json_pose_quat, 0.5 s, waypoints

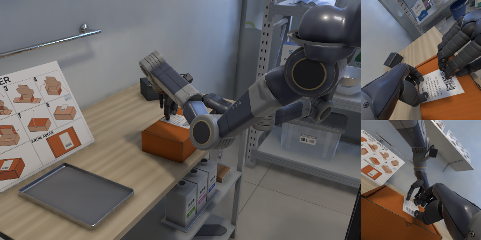R 464 -15 869, 75 -3 -66, 66 -3 75, 17, tips 15 30 124, 21 61 125, 4 61 125, -13 61 122, -28 64 109. L 562 -20 850, 1 0 -100, -18 98 0, 30, tips 15 -25 124, 21 -70 125, 4 -69 125, -12 -70 122, -28 -72 109. Base. Camera -32 956 1372, 45 -79 -43, -86 -50 2
{"right": {"position": [0.464, -0.015, 0.869], "rotation": [0.297, 0.658, 0.629, 0.288], "gripper": 0.017, "thumb": [0.015, 0.030, 0.124], "index": [0.021, 0.061, 0.125], "middle": [0.004, 0.061, 0.125], "ring": [-0.013, 0.061, 0.122], "little": [-0.028, 0.064, 0.109]}, "left": {"position": [0.562, -0.020, 0.850], "rotation": [0.004, -0.092, 0.996, 0.002], "gripper": 0.030, "thumb": [0.015, -0.025, 0.124], "index": [0.021, -0.070, 0.125], "middle": [0.004, -0.069, 0.125], "ring": [-0.012, -0.070, 0.122], "little": [-0.028, -0.072, 0.109]}, "base": [0.000, 0.000, 0.000]}

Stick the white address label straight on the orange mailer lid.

{"right": {"position": [0.456, -0.016, 0.871], "rotation": [0.296, 0.659, 0.629, 0.287], "gripper": 0.014, "thumb": [0.015, 0.032, 0.124], "index": [0.021, 0.062, 0.126], "ring": [-0.013, 0.061, 0.121], "little": [-0.028, 0.063, 0.109]}, "left": {"position": [0.561, -0.018, 0.842], "rotation": [0.000, -0.092, 0.996, 0.007], "gripper": 0.034, "thumb": [0.015, -0.024, 0.124], "index": [0.021, -0.071, 0.126], "middle": [0.004, -0.074, 0.127], "ring": [-0.012, -0.071, 0.122]}}
